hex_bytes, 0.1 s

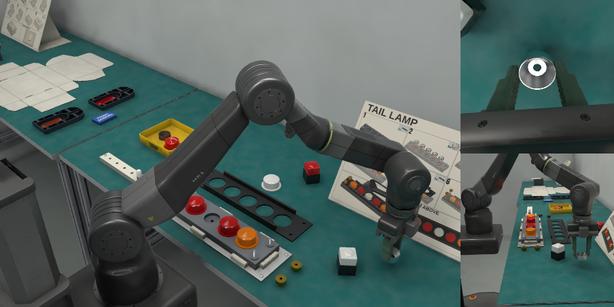R 370 846 838, 1 100 0, 70 -1 72, 40. Base. Camera 902, -1 55 83, 100 2 0

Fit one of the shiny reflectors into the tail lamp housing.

8C97A6739800800800AD0800800800
